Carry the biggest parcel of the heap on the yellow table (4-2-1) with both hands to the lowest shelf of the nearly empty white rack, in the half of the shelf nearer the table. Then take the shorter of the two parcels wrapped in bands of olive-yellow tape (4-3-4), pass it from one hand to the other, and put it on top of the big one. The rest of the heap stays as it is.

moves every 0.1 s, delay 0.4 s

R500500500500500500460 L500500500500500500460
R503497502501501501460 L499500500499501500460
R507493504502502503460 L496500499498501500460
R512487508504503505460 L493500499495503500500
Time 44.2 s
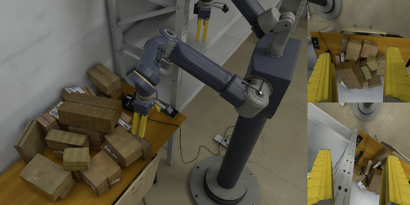C549 R554708540500600500486500401110e584669618 L491724418500600500455500411110e509691498

R517482511505504507460 L491501498493504499460
R524477516506506510461 L487502498490506499460
R531473521505509513500 L482501497488507499461
R536473526502510514500 L478502498485509498500
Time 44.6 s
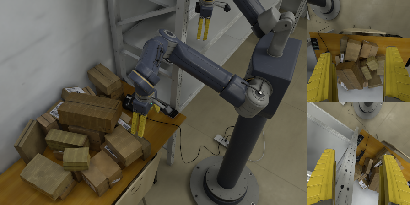C549 R557705541496600503483502401085e588666619 L490724417500600497453497412097e508693499

R538476529498511514500 L476502497483510498500
R538481531494511513500 L473502498482510498500
R537485532490511513500 L473502497481510498500
R535489531488510512500 L473502498481510498500
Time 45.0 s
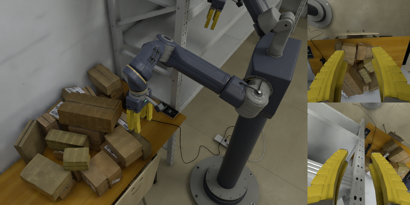C549 R569695549480597510472504404047e604658624 L483724416501598480445484418047e506704502

R532493530487510511500 L474502499482511499500
R529496528485509510500 L473502499482511499500
R526500527484509509500 L473502500482510499500
R522504525482508507500 L473502501482509499500
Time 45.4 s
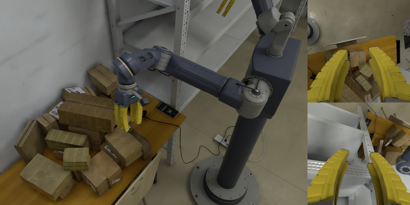C549 R584688562462593502458485410047e625663640 L472725415500590456433467433047e504722504

R516508520481507504500 L474502501483509499500
R510511517481505501500 L475503501484510499500
R505514514480504499500 L475503502484510499500
R503516512480503497500 L476502501484509500500
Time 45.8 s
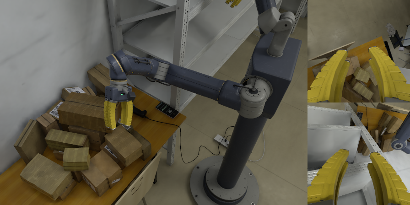C549 R595688574449585487451460423047e642679654 L461726415495576435424455453047e504739503

R501518511480502496500 L477502502484509500500
R499519511480502495500 L477502503484509500500
R499520511480503494500 L477503504485509500500
R499521511480504493500 L478502504485509500500
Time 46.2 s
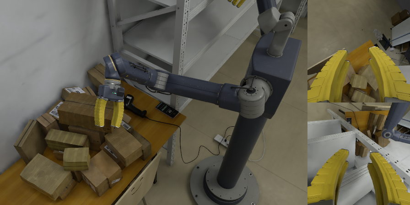C549 R598693580448579467447440440047e654699663 L451727416487560421418448475047e505754500

R499522510481504492500 L479503504485509500500
R500522511481505492500 L479503504485509500500
R500522511482506491500 L479503504486509500500
R501523512483507491500 L480503505486509500500
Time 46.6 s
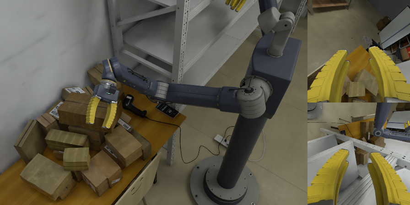C549 R597701584453571448439431461047e667715666 L441728417477542412416446497047e506768494

R501524512484508490500 L480503506486509501500
R502524512484509490500 L480504506486509501500
R503524512485510490500 L482503506486509500500
R503524512486511490500 L482503507486509500500
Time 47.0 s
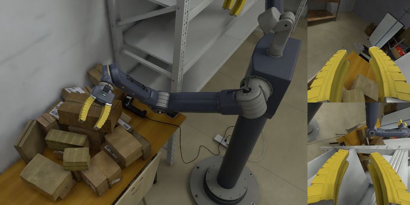C549 R597710589456561434428432485047e684724663 L433729419466523409416448518047e508779487

R503524512487512489500 L483503506487509501500
R503524512488512488500 L483504506487509501500
R503524511489512487500 L484505507487509500500
R502524510489512487500 L485504507487510500500
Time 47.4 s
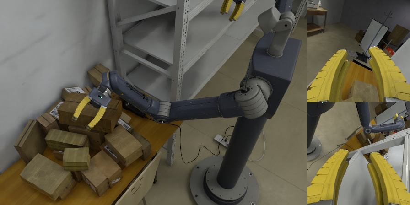C549 R598720594455552428419443509047e701725657 L425730422455505411420453538047e511789478

R500525509490512487500 L485504507487510500500
R498526507490511486500 L485505508487510500500
R495526504490510485500 L485506509487510500500
R490525500490509484500 L485506509487511500500
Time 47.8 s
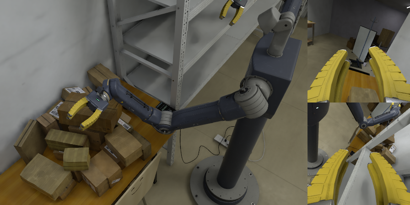C549 R599730598451548427414461532047e711723652 L418732425444490418426462555047e514797468

R487525496490507483500 L485506509486512500500
R482524491490506483500 L485508511485513499500
R478524486490504482500 L485509512484513499500
R475523480490503483500 L486509512484514499500
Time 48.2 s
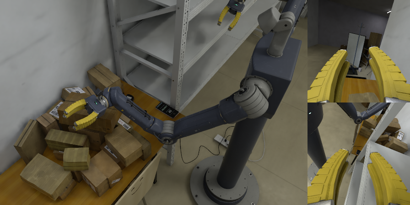C549 R597741600451548427414486549047e711722651 L412734428434476429435473571047e517803456

R473522476490502484500 L486509513484514499500
R473521470490502486500 L489510513484514499500
R472520466488501487500 L490511513484515498500
R473521461487500488500e450527511 L491512513484515498500
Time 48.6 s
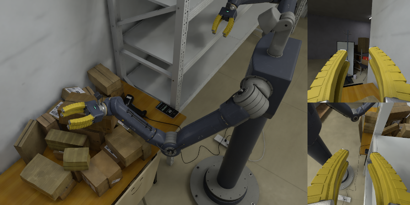C549 R588751595458548423417515554047e697729659 L406738433422464449448491585047e520806441

R474521458485500490500 L492512513484515498500
R477522455484501491500 L493514514484515497500
R481523451482502492500 L495513514484515496500
R487524448482504494500 L496513513485514497500
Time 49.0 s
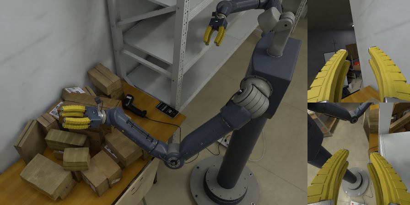C549 R577760581467542415423540550047e676741665 L401742438414457474466512593047e524806424

R494525447482505495500 L497513511486513497500
R498527447483507495500 L498513510487512497500
R497529448483508494500 L500511509488511496500
R492532451483508492500 L500512509488511496500
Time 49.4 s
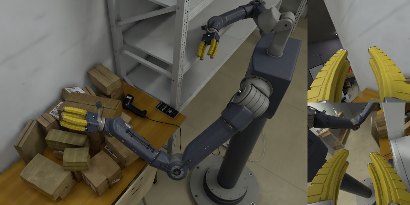C549 R569769561469524408430559539047e658756664 L399748444409458501485533593047e526802409

R486533454484508491500 L501512509488511496500
R482531457485508489500 L502513508489511496500
R480527459486509488500 L503512507489510496500
R479521463487510486500 L504512507489510497500
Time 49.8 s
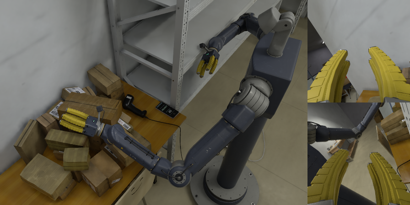C549 R567781539462505408439574529047e649777657 L399753448409464522501549587047e527795398

R477517466488510486500 L504512507488510497500
R473514469489510485500e466523473 L505514507488510496500
R470513470489510485500e466523470 L506512506488510496500
R467512472490510485500 L507514506487510496500
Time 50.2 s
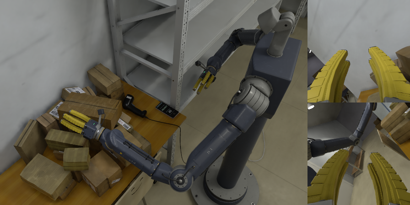C549 R560791522451493413456588518047e637796644 L400758452412473539516562577047e528789390

R463511474491511485500 L507515506487510496500
R459510476492512484500 L509516504486510495500
R456509478493514484500 L511516504486511495500
R452508483494515486500 L513516503486511495500
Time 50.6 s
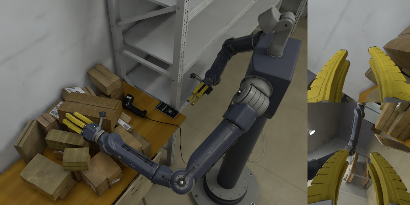C549 R548797509439491421477597507047e624806632 L402764454417486555529573562047e528781384

R447507488496516487500 L514518504486511495500
R442507495497518488500 L514516502485511495500
R440506500498519489500e469506459 L516518501485511494500
R439506504498520490500e472505458 L517517500485511494500
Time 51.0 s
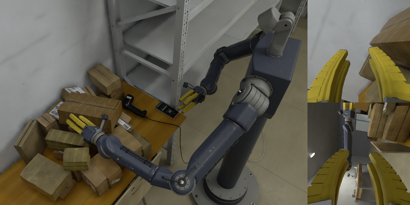C549 R530800499425497434499600497047e610812616 L406771456426503567542580543047e527773378

R438504508499521492500e474505456 L518517500485510494500
R440504510499521494500e478506454 L518516499485510494500
R444503512499520496500 L518515499486509493500
R451503513500517498500 L516514499488508494500
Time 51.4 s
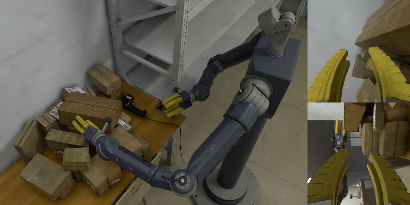C549 R507802497411507454512599491047e597815600 L413778457437523575552583519047e527764374

R459502512500515499500 L514511499490507495500
R469501511500512499500 L511509499492505496500
R478501508500509500500 L508505499494503497500
R486500506500505500500 L505504500
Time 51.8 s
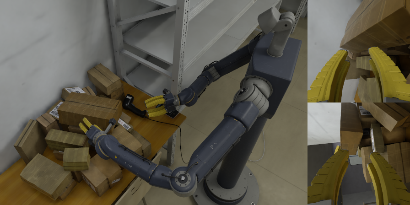C549 R484803501403512478515598485047e589817582 L420784457449542575560580496047e526758372

R494501504500503500500 L502501500499501499500
R498500502
hold
hold
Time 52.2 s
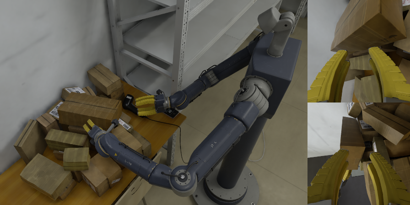C549 R474804503401512490514598483047e586817573 L423787456455550574563576486047e526755372

R497500501500501500500 L501501500499501500500
R492499502499502501500e495497496 L503502500498501500500
R485498504498504501500e492496491 L506504500497502499500
R479497506498506502500e491495485 L508505500496503499500
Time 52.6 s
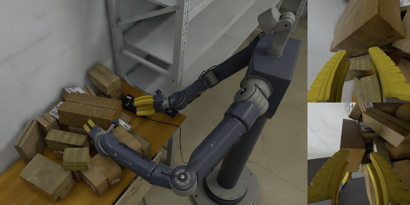C549 R473804504401512492514598483047e586817573 L424787456456551574563576486047e526755372

R475497507498508502500e489494482 L510506501495503499500
R473497509498508501500 L510507501494503499500
R474497510499507500500 L509506501495503498500
R477498510500505499500 L508505501496503498500
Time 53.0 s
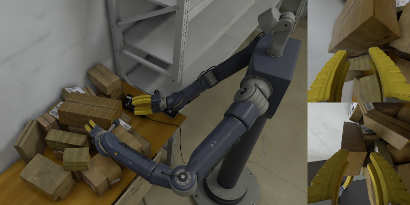C549 R468803505401511497511597480047e584815569 L426788456458554573563575481047e526755372

R480497510500504499500 L507505502496502499500
R483497510500503499500 L506504502497502500500
R487497504500502499500 L505503505498502500500
R492498495 L504503508
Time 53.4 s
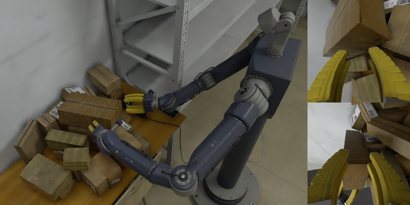C549 R457802509401510506508597478047e578811563 L429791457462560571564572473047e526754371

R496497488 L504503512
R497497486 L503503513
R497497488e494494492 L503503513
R497497485e492491494 L504503515
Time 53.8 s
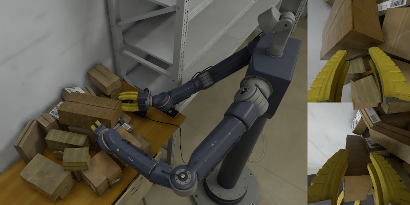C549 R451801510401511509509597477047e575808560 L432792459464562570563571469047e526754371

R498493483e490490497 L505499516501500499500
R500487483e490489499 L507494516
R504481485e492492501 L510488517
R508477487e496496501 L515484520502502500500
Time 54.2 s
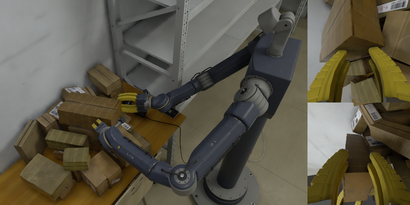C549 R451801509401511511508597477047e574807558 L432793461463563569563571469047e525754372

R513478491503498503500e501501502 L518486523504503502500
R517482493505500505500e505505503 L521491525506504504500
R517486494506500506500 L520496525506505505500
R513490492505500506500 L518498523506504504500
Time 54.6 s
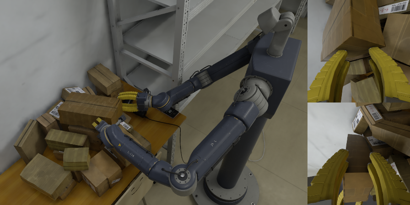C549 R453796509401513511510597476047e573805561 L434788461463564568565570469047e526751371

R507493490 L513499521505503503500
R502494487502498503500 L509499517
hold
hold
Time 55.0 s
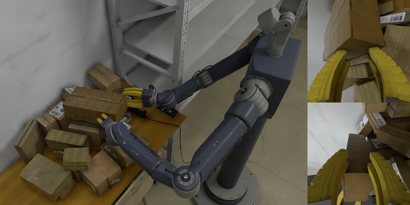C549 R460793513401507515504598481046e576809564 L439786465463559572560574470047e529750368

R500495485502498502500 L506500515
R504496485503499504500 L509501518503503503500
R509498485503500506500 L512502520504504505500
R516500486504502508500 L518504522505506507500
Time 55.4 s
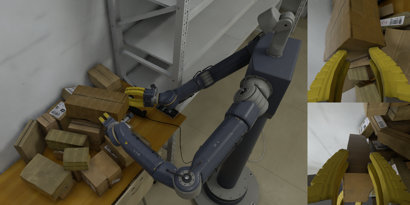C549 R460792513401506516503598481046e577810564 L441786465463558573559575470047e529750368

R522501487505503510500 L523504522506507509500
R529503488506505512500 L529505524506509511500
R534505490506506513500 L534506525507510512500
R538508491506507513500e522517491 L538508527507511512500e509506495
